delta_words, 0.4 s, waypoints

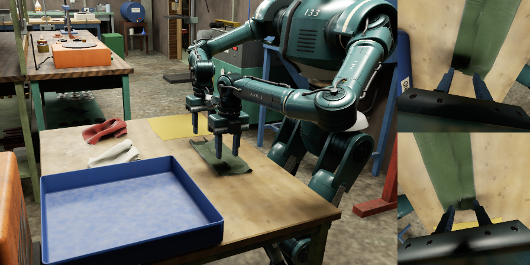R 21 451 1164, 0 100 1, -91 0 -41, 44. L 92 453 974, 0 100 0, 92 0 39, 44. Base. Camera 518, 1 37 93, 100 -2 0

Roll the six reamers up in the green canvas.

R left 4 down 1 tipaway 0 L left 2 down 1 near 2 tipaway 0 B500500500
